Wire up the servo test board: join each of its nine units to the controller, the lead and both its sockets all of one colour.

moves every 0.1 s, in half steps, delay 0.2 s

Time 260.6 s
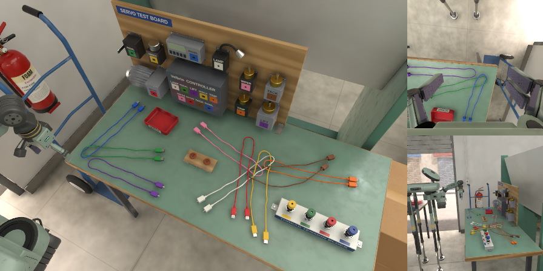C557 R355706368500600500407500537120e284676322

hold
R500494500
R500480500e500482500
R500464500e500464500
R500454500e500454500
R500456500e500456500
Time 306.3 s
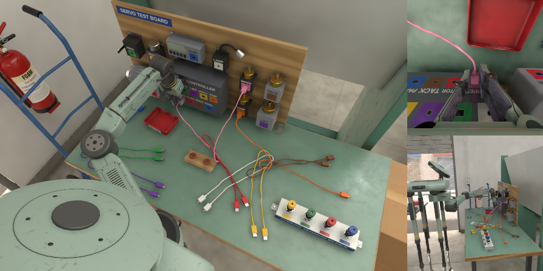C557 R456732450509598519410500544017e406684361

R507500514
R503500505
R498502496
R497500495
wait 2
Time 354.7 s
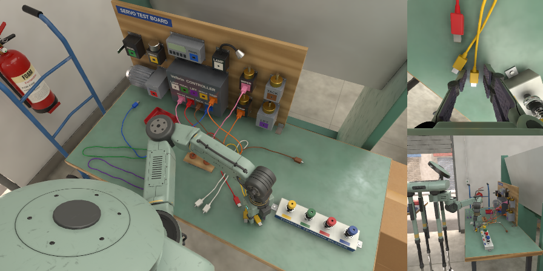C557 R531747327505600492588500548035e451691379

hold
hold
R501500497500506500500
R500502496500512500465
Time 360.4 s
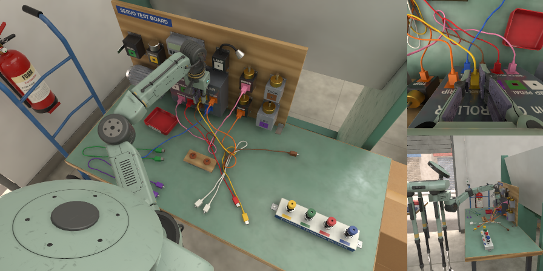C557 R482715438502600506410500543017e422673368

R504502504e490496494
R500502496e484492490
R499500494
hold
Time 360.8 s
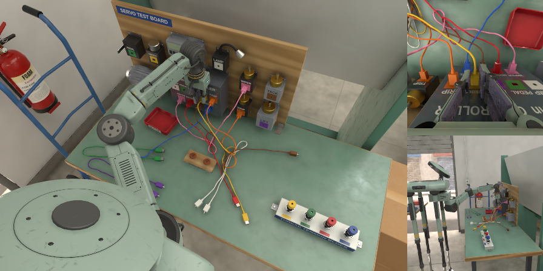C557 R482716438503600508410499543017e420672367

hold
R500500496497500499515
hold
hold
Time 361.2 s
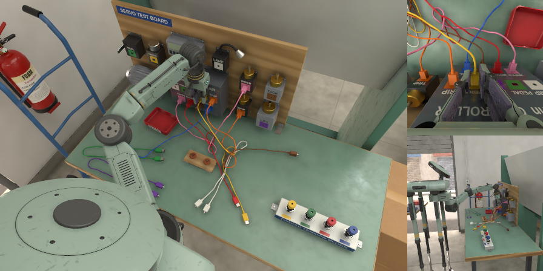C557 R482716437504600509410500543019e420672366

hold
hold
hold
R495492489500500500520
R484476472
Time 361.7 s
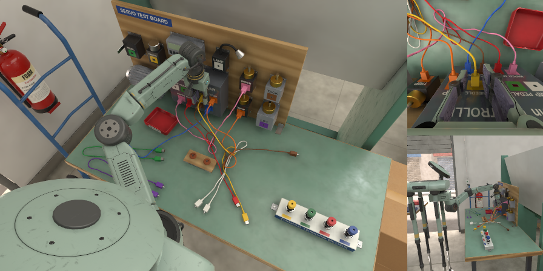C557 R482716437504600508410500543032e420672366

R467468447500510500500
R449472425500526500500e427488449
R434488417500540500500e416500439
R425502417498552501500e414516436
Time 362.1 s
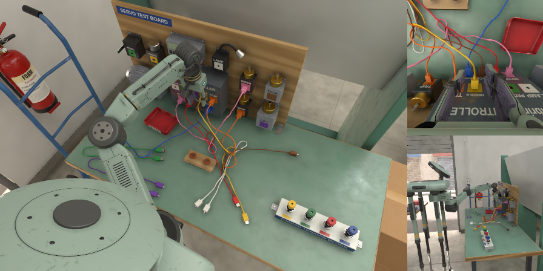C557 R475710426505600508414500551052e410670359

R426514423498560501500e420530439
R428520433497562499500e428540442
R429524439497560499500e438542444
R427528440498562501500e444542441
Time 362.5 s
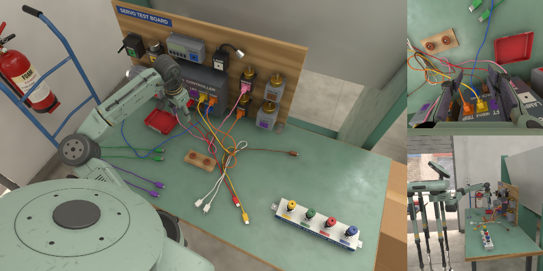C557 R461712411507600507437499578052e392675345

R430534441498562501500e450518431
R426544441498562501500e451522424
R427556443498556501500e457542432
R434570448498548501500e461558437
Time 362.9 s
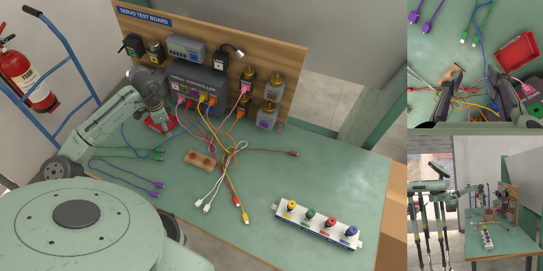C557 R446718398509600503479499598052e380682330

R453570463498534501500
R473564478498516501500
R489544492
R496518497
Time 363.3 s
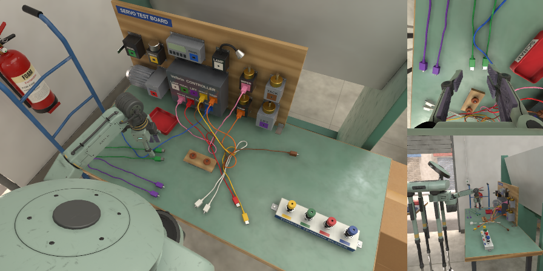C557 R433733389509600499510500600052e373694319

R500502500500500500500
hold
hold
R500514500502500513475
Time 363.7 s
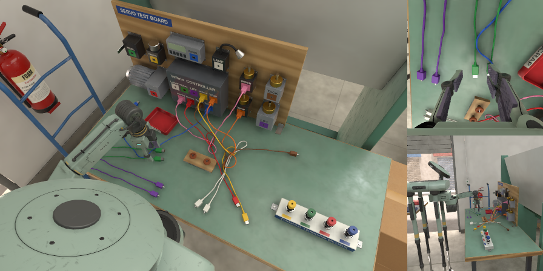C557 R432737388509600499510500599052e373695318

R501530502502502521500
R503540501502502517500e504494513
R500538500e502504504
R500532500
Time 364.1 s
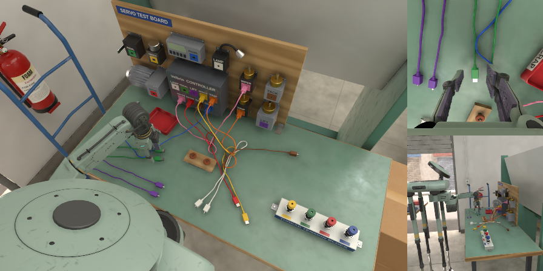C557 R433742388499600500511500599041e374694321

R500522500
R498510501
hold
R500500500
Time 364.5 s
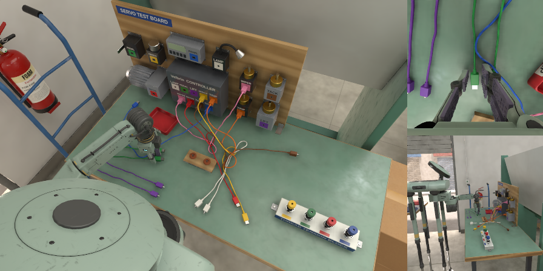C557 R432747388498600500511500599027e374696321

R502500499500500500473
hold
R500500500
hold
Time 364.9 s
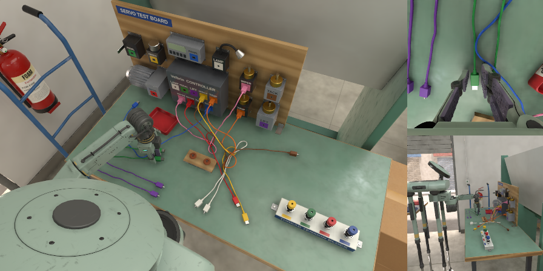C557 R433747388498600500511500599021e374696321

hold
hold
hold
hold
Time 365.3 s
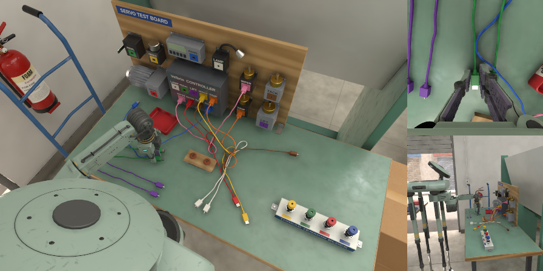C557 R433747388498600500511500599017e374696321

R502474504500498500500
R505444511500494500500
R514424529499478498500e518450531
R521416546499460498500
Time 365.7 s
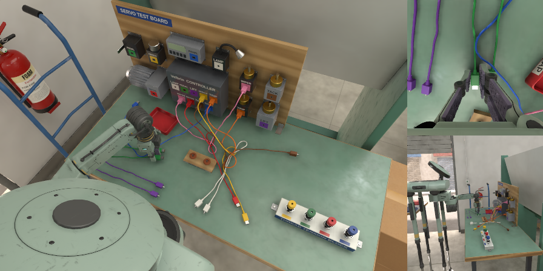C557 R433741389498600501509500600017e375693322

R525422555501450497500
R529434557503444496500
R529448557501442497500e534458546
R528456560501442497500e538456544
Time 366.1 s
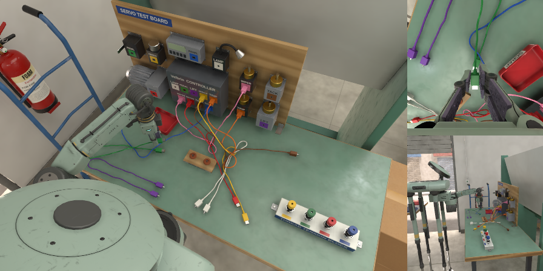C557 R438725400500600500474500597017e381682332

R529462562504444498500
R530466565504444498500
R534474572504442498500
R537484578505444497500e552478550
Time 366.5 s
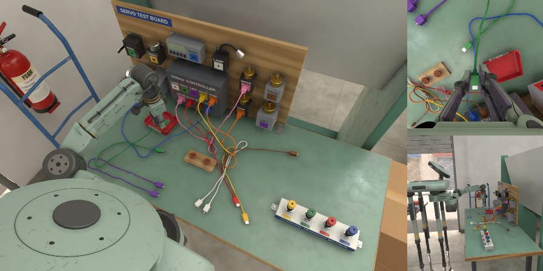C557 R445716414502600501436500577017e390674343

R543496586506450499500e562484556
R545508589504460500500e569496562
R538512575503478501500e560506553
R527508558502492499500e546508538
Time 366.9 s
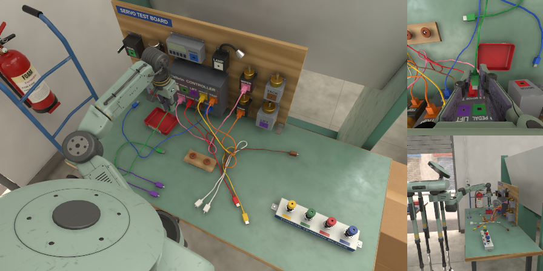C557 R455715434502600504411500546017e404672355

R513504530e522504518
hold
R500502500
hold
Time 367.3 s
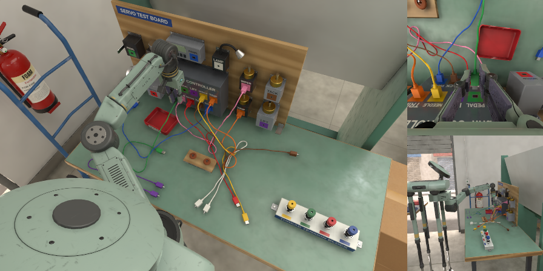C557 R457715440502600505411500545017e410672361

hold
R504500509
R507498519
R511500521
R511500521503498501500
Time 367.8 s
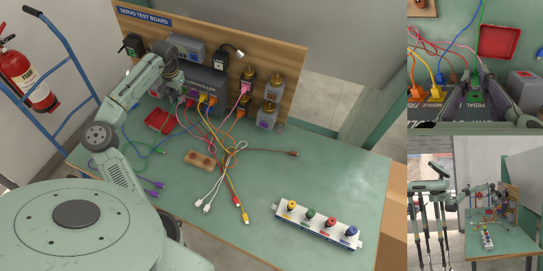C557 R458715441502600505411500545017e412673362

R509500518
R508500516
R508500516
R510500520
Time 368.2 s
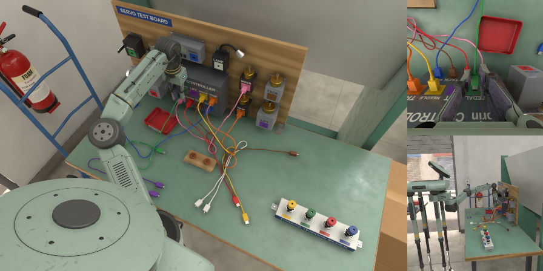C557 R460715445502600506410499544017e416673365

R513500521
R513500522
R512500519
hold
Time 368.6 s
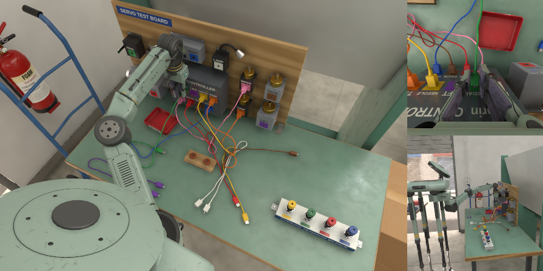C557 R461715448501600504410499544017e421674367

hold
R507502514
R503502505
R498502496e478494487
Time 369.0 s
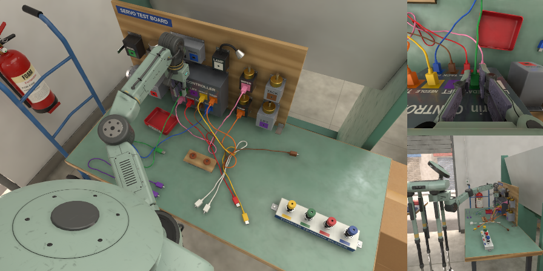C557 R461715448501600503410499544017e421674368

R499502494
R500500496
hold
hold
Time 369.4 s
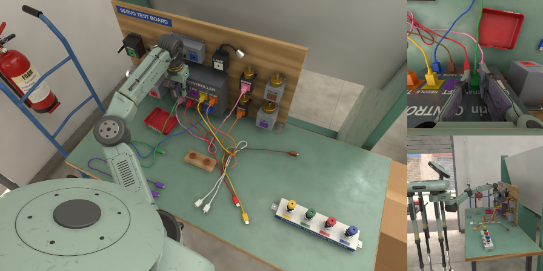C557 R461716448502600506410499544017e419673366

R500500496497502499515
hold
hold
hold
hold
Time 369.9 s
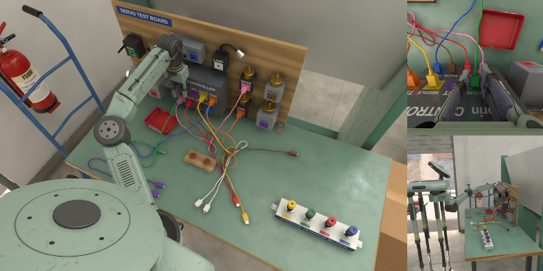C557 R461716447502600505410500544032e419673366

hold
R495492489
R486476471
R473464451
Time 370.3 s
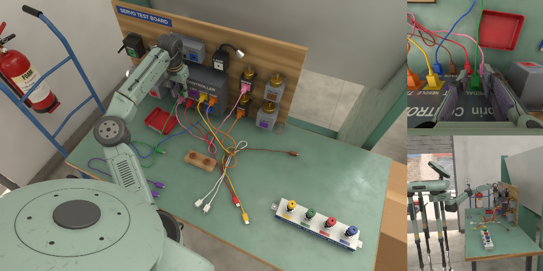C557 R461715446502600505410500544032e418673365

R463460431e439472450
R464466428500500500500
R470476441
R480486461
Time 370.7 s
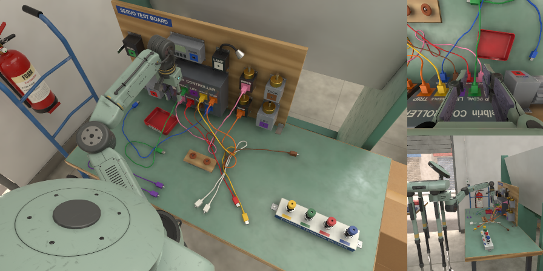C557 R453707432502600506410499544032e406668356

hold
hold
R502502499
hold
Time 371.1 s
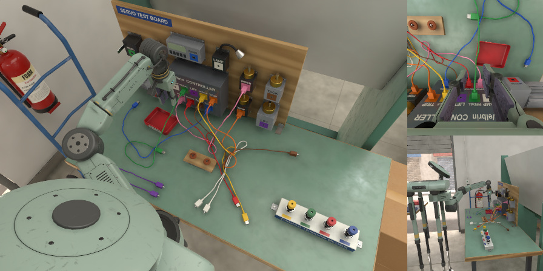C557 R452705428502600506410499545032e402667352

hold
B497498500
B492492500
B486486500
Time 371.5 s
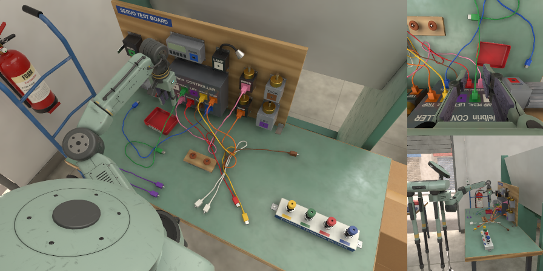C557 R452706428502600505410500544032e402668352

B486486500
hold
hold
hold
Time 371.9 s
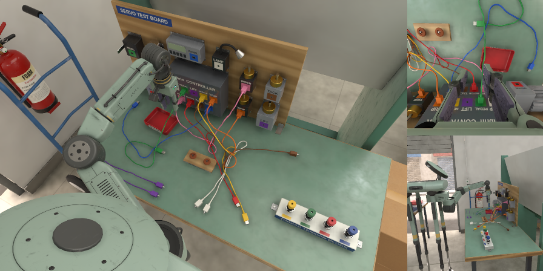C557 R454705421502600506410499545032e404668345

hold
hold
hold
hold
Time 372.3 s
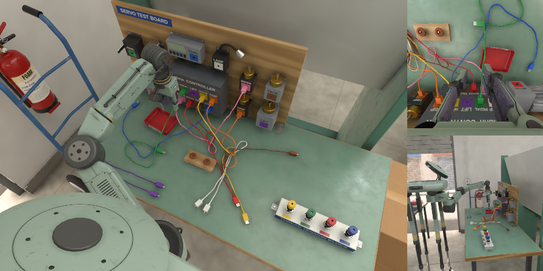C557 R454705422502600505410499545032e404668346

R494506474500500500520
R483512444500504500500
R474520417500520500500e439512441
R471524403500540500500e431520429
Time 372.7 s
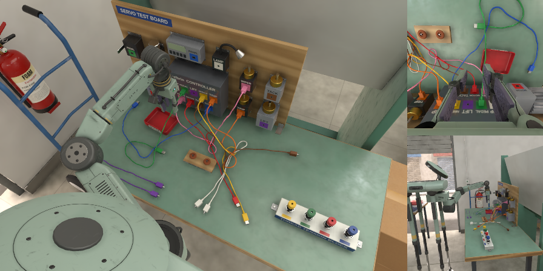C557 R452707416502600505411499546039e400668342

R472524404499552498500e436530431
R473524411499560498500e444538437
R478522420499562498500e455534442
R480522425499560498500e464512437
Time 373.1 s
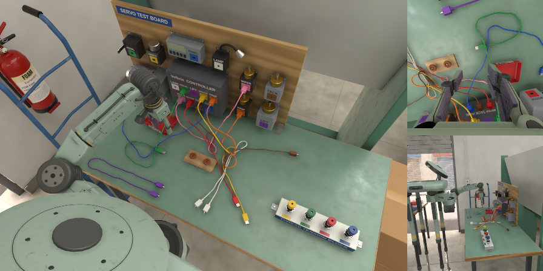C557 R446712396504600505433499574052e386674327

R479522428497560499500e467512438
R478522428497562499500e470524444
R478526430499562498500e472516436
R479528428499562498500e477514436
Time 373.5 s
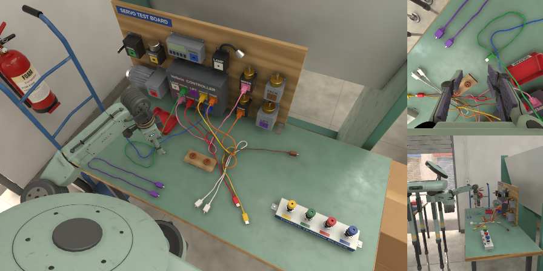C557 R442717380507600503472499596052e378679314

R479530423497562499500e478526439
R478536424497558499500e480520429
R475548419497556499500e480530420
R478554420499550498500e485546425
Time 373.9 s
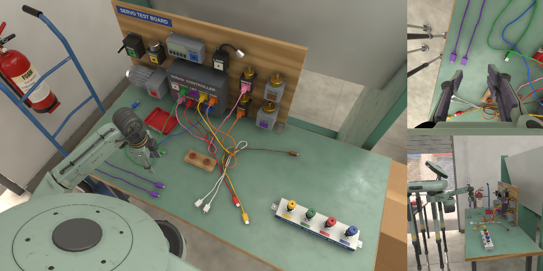C557 R436725361508600499523500597052e373683298

R484556441500532500500e487556444
R490550467498514501500e493554472
R496530488e498534496
hold
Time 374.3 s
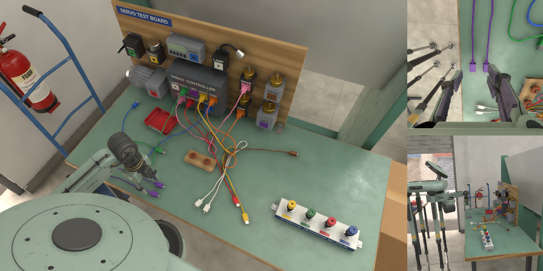C557 R434735351508600497542499591052e370694286

hold
hold
R497518499500498500478e498530501
R496536500
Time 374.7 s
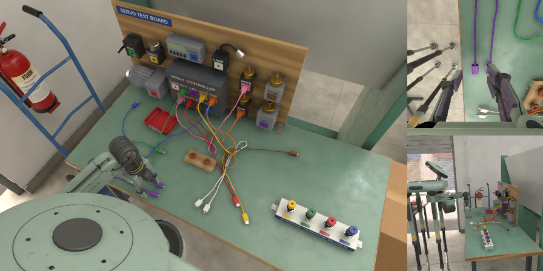C557 R433737350508600496542500591052e370696286

R498544501e500556500
R500540500e504546503
R500532500e502542499
R500520500e503532501
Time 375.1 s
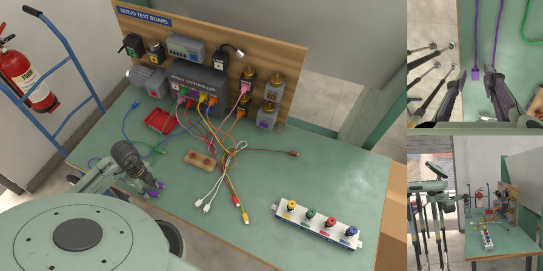C557 R433745350508600496541500591030e371706286

R500510500e504520503
hold
hold
R500500500500500500470
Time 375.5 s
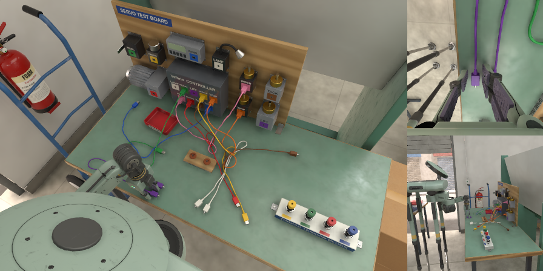C557 R433748350508600496541500591030e371711287

hold
hold
hold
hold
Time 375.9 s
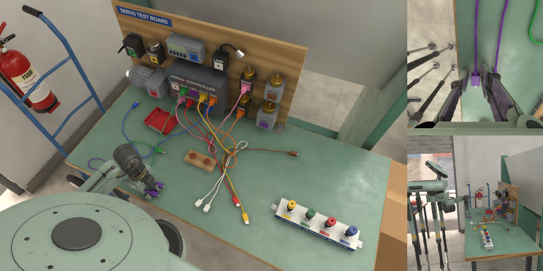C557 R433748350508600496541500591019e371711287

hold
hold
hold
hold
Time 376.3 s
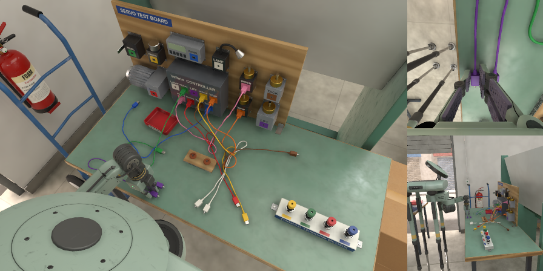C557 R433748350508600496541500591017e371711287

hold
R504472509e496448509
R509444522500494500500
R519426551500478500500e503384546
R530424577500462500500e513380567
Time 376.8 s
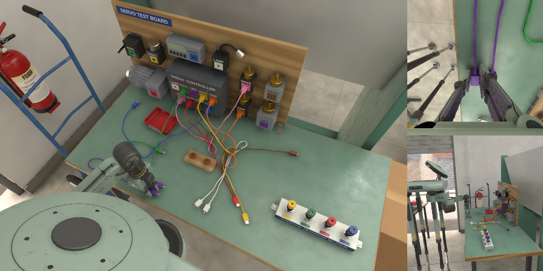C557 R434742353508600496539500592017e371702289

R536426594500448500500e525404586
R539438601502438499500e530434588
R539450599502434499500e537440582
R536458594502434499500e538452575
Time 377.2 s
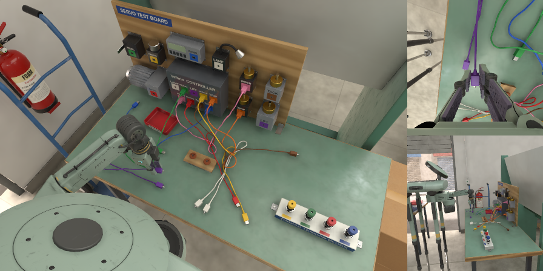C557 R441727371508600499505501600017e375681306

R534466590503436501500e538468571
R536470594503434501500e545468572
R537474596502434499500e550464569
R538476597502434499500e556464568
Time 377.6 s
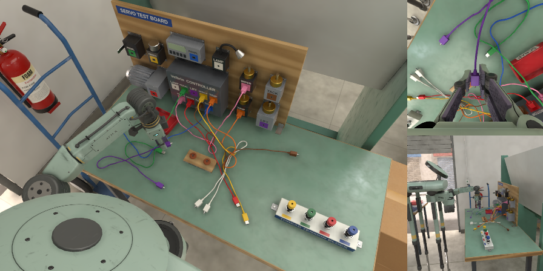C557 R450718394507600504452501588017e385672323

R541480605503436501500e564480580
R546488614503438501500e573506591
R547500615503446501500e579512590
R546510609501458502500e584508579
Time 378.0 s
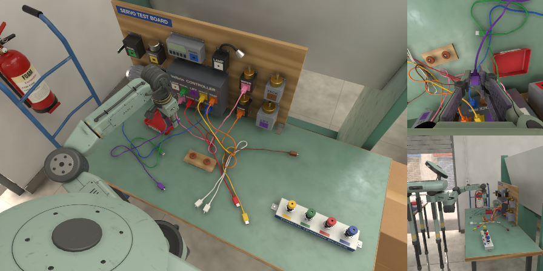C557 R459714417505600507418501557017e399668341

R539510588503476501500e573506562
R530510563e552510541
R513508534
R501506511
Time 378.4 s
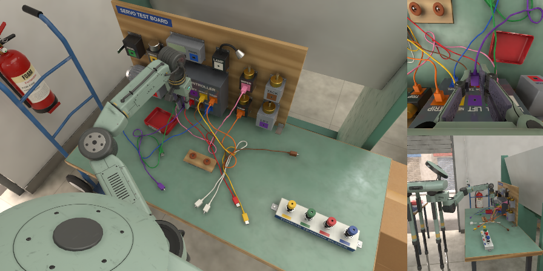C557 R467715433504600508410500544017e415670355

R498502501
hold
R501502502
R505502511497500499500
